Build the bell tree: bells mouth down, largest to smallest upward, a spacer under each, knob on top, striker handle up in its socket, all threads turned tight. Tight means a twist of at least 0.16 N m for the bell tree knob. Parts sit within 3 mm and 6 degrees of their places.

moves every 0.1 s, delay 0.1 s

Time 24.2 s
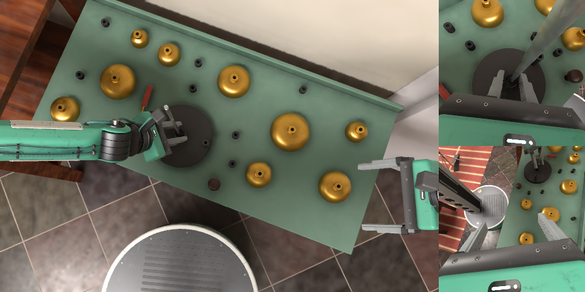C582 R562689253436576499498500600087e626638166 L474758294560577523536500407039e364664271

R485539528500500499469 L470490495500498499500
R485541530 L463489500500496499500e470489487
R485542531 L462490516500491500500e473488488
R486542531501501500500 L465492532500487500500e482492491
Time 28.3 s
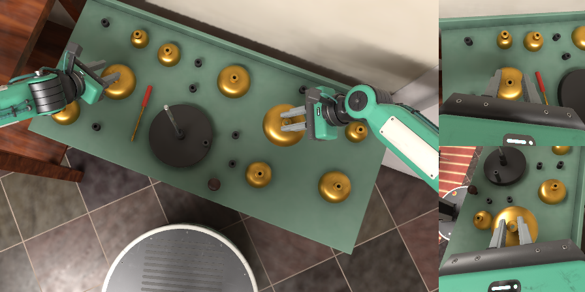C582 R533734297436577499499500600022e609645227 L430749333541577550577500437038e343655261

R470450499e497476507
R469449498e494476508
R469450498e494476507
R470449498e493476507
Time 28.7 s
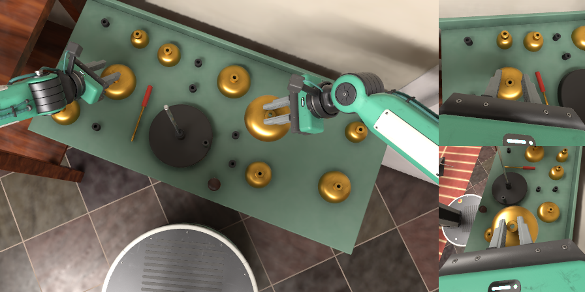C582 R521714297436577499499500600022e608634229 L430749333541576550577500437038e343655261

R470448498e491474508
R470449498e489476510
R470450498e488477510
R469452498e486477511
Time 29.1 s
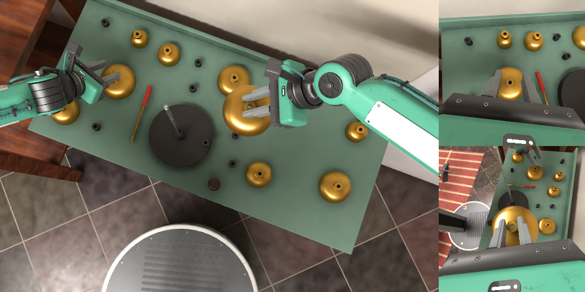C582 R508693296436577499499500600022e605623231 L430749333541577550577500437038e343655261

R467455498e483478513
R461461498e480480516
R457473497e475482520
R454486497e470486524
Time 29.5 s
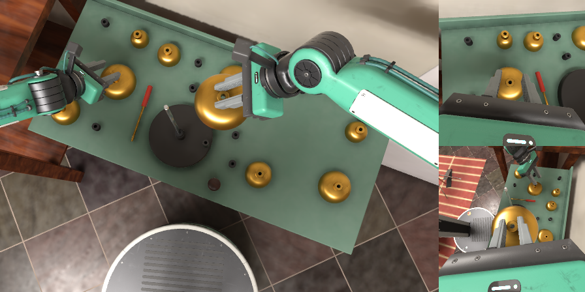C582 R494675296436577499499500600022e598613236 L430749333541577550577500437038e343655261

R454496497e469491525
R458501498e471495523
R466502497e474497519
R478502498
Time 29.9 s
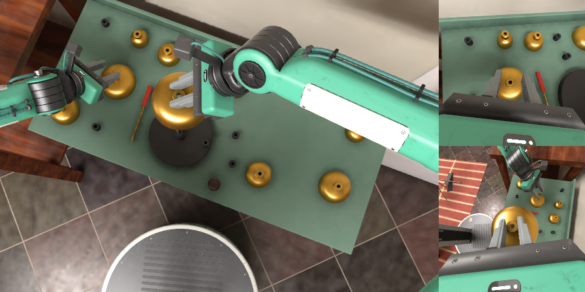C582 R475672295436577499499501600022e586608245 L429749333541576550577500437038e343655261

R491500498
hold
hold
hold
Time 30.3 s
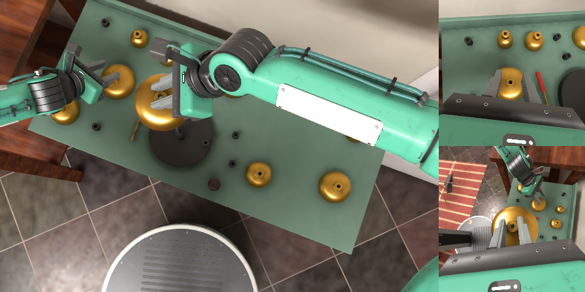C582 R469673295436577499499500600022e582607248 L429749333541576550577500437038e343655261

hold
R501498499
R502498498
hold
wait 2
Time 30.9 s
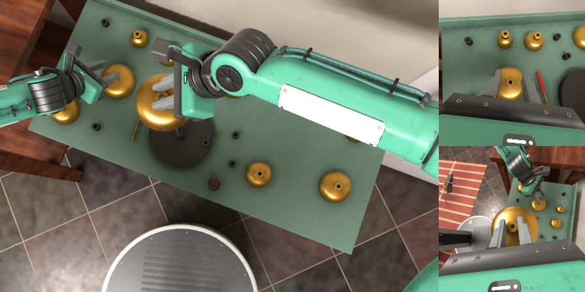C582 R470673295436577499499500600022e582607248 L429749333541576550577500437038e343655261

R501504498
R501509496
R501514496
R501515497
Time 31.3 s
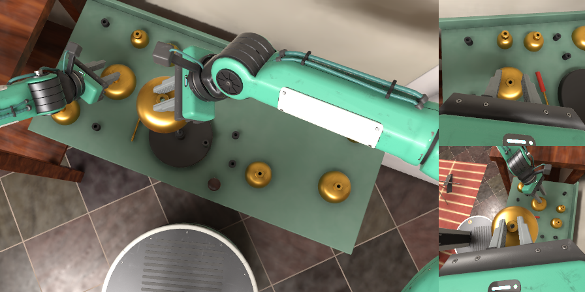C582 R470676294436576499499500600022e582608248 L429749333541576550577500437038e343655261

R501514498
R501511498e497506504
R501508498
R500505498
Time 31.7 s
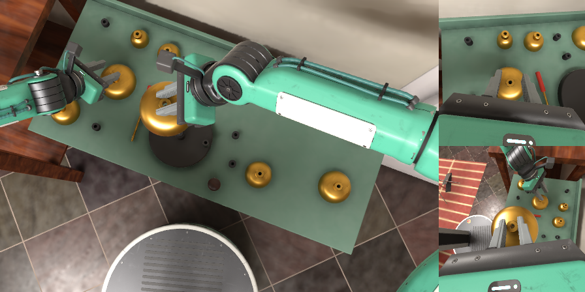C582 R470682294436576499499501600022e582611249 L430749333541577550577500437038e343655261

R500505499
R501504499
R501502499
hold
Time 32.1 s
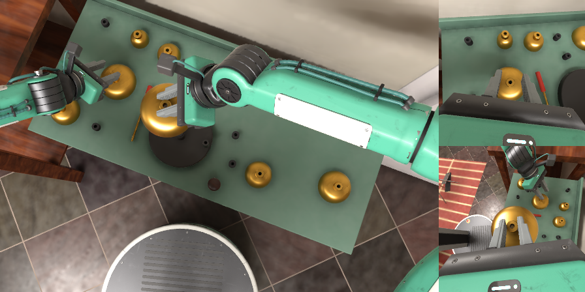C582 R470685294436577499499500600022e582612250 L429749333541577550577500437038e343655261

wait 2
R500507498
R501517498
R501531499e494516508
R501540499
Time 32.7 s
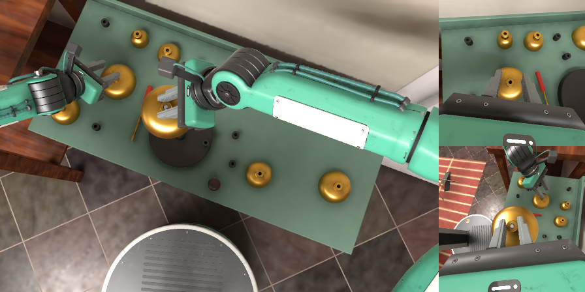C582 R470689294436577499499500600022e581615251 L429749333541576550577500437038e343655261

R500547498
R501551498e493532510
R501552499
R501552498
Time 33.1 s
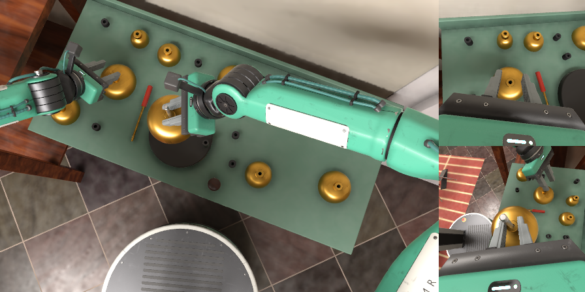C582 R470708294435576499499501600022e579625255 L430749333541577550577500437038e343655261

R501552498e492536507
R501552498
R501550498
R501548498
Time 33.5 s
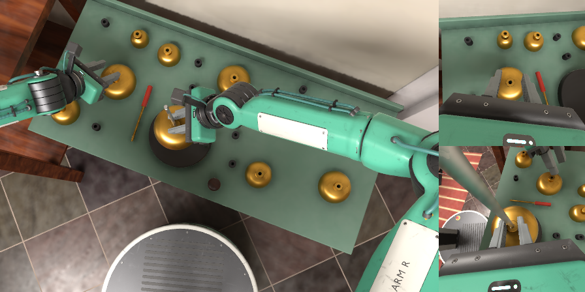C582 R470731294435576499498501600022e576640258 L429749333541576550577500437038e343655261

R501538499e491531501
R501530499e491523501
R501518499e494516500
R501511498e497513499
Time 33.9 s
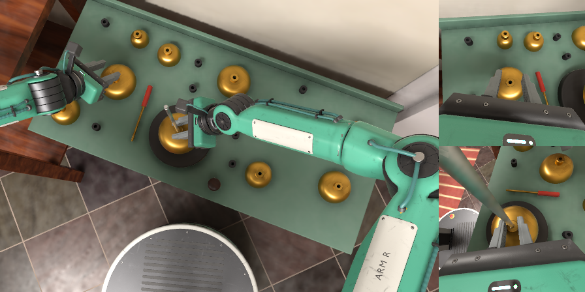C582 R470748294435576499498501600022e572653258 L429749333541577550577500437038e343655261

R501504499e499507499
Re499504500
R501500499
R501500499500500499500
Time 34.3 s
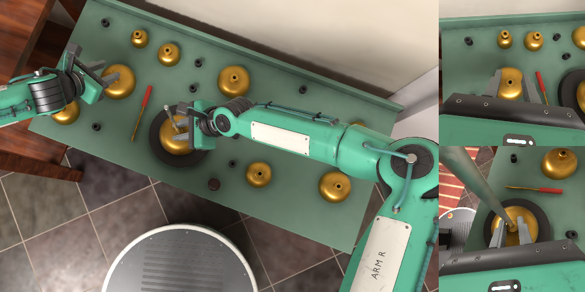C582 R470751294435576499499500600022e572656258 L429749333541576550577500437038e343655261

hold
hold
R501501499500500500514
hold
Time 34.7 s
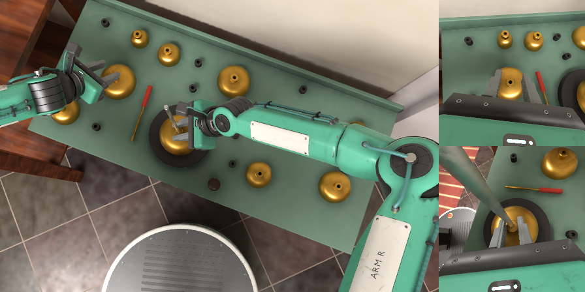C582 R470751294435576499499500600022e572655258 L429749333541576550577500437038e343655261

hold
hold
R501498498
R509496499
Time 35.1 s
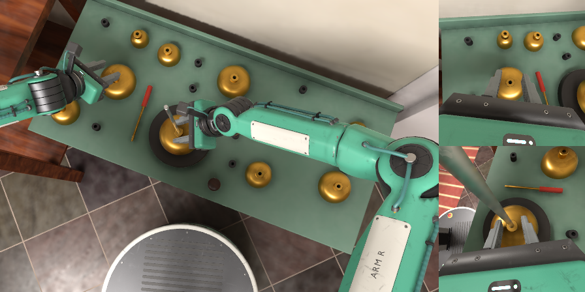C582 R470752294435576499499500600036e572656258 L430749333541577550577500437038e343655261

R519493499
R531492497
R538494491
R541500482
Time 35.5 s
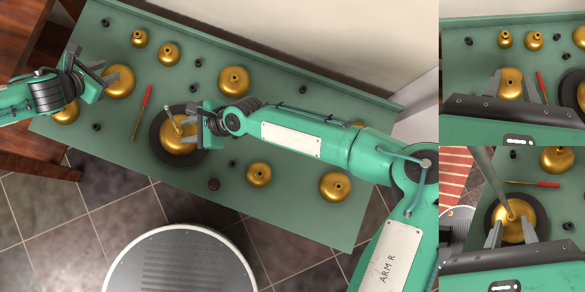C582 R477750294436576499499500600036e578655254 L429749333541576550577500437038e343655261

R540506473e532499476
R539509469
R536509469
R530509473
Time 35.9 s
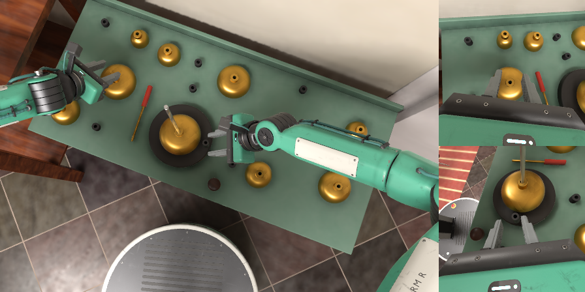C582 R494752284435576499499500600036e592654244 L430749333541576550577500437038e343655261

R523506480
R513503489 L500499499
hold
hold
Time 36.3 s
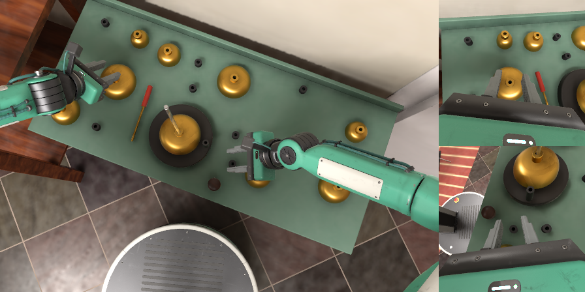C582 R504755276435576499499500600036e600655235 L430749333541576550577500437038e343655261

hold
hold
hold
R500508498
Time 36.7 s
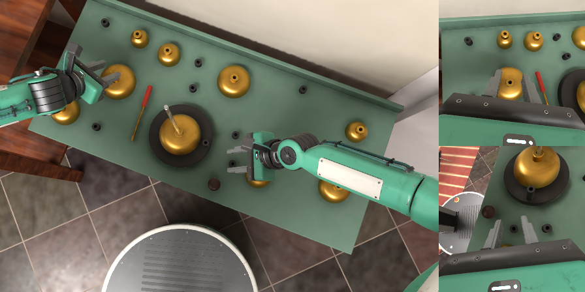C582 R504755276435576499499500600036e600656235 L430749333541577550577500437038e343655261

R499518498e493512504
R499523498e492515504
R500521499e493516502
R501518499e495515500
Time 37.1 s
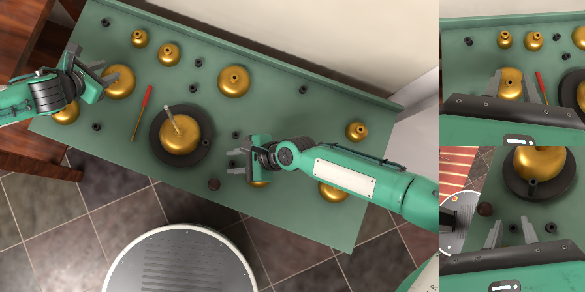C582 R504762276435576499498501600036e598659236 L430749333541577550577500437038e343655261

R500514499e496513499
R500508499e497508500
Re499505499
hold
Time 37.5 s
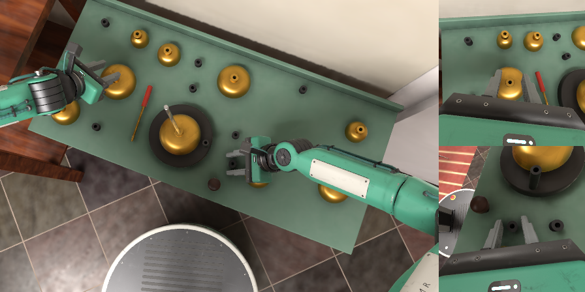C582 R503767276435576499498500600036e597664236 L430749333541577550577500437038e343655261

hold
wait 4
R499499500
hold
hold
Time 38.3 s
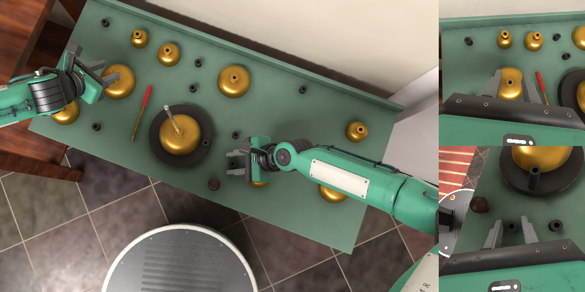C582 R503767276435576499499500600036e597665236 L430749333541577550577500437038e343655261

hold
R500499499500500500464
hold
hold
hold
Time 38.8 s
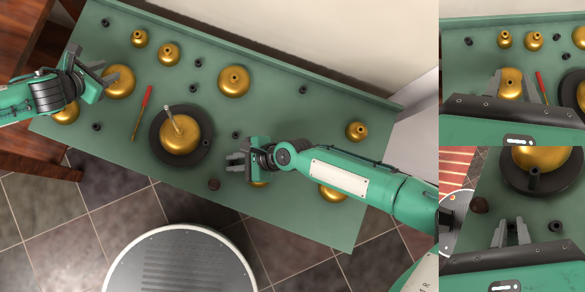C582 R503767276435576499499500600019e597665236 L430749333541577550577500437038e343655261

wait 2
R500494499
R500484499
R498471500
R495458501e505469505
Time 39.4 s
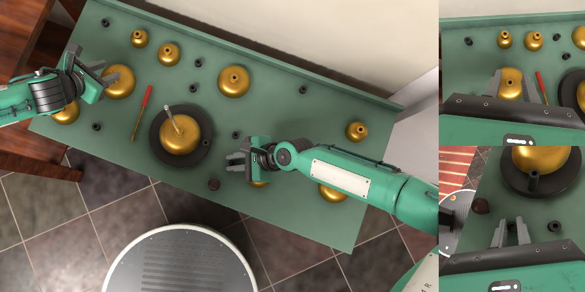C582 R503765276435576499499500600019e598663236 L430749333541577550577500437038e343655261

R492450503e502463508
R488446506
R485446507
R484446507e498467506
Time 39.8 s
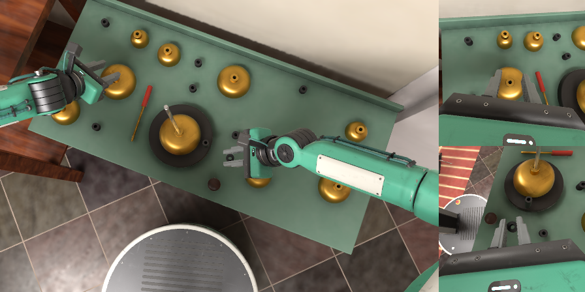C582 R500745278436576499499500600019e599648238 L430749333541577550577500437038e343655261

R485446507e497467506
R485445507e496469504
R484446507e496470503
R484446507e494472503
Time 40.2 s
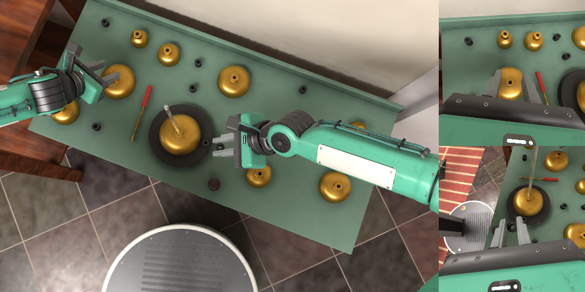C582 R494723281436577499499500600019e598633240 L430749333541576550577500437038e343655261

R484445508e493473503
R484445507e493474502
R484447508e493476502
R482448509e490478504
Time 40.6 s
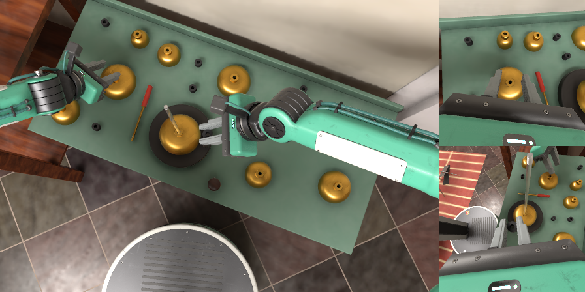C582 R488701284436577499499500600019e596621240 L430749333541576550577500437038e343655261

R477456511e483481510
R469468515e475486518
R466482517e471493522
R470494515
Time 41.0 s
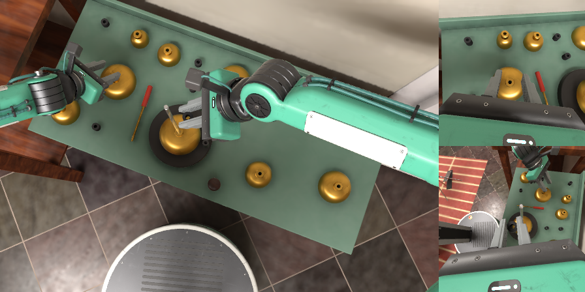C582 R478683289436577499498501600019e589612244 L430749333541577550577500437038e343655261

R481501510
R492501503
R499499499
R501499498501500500500
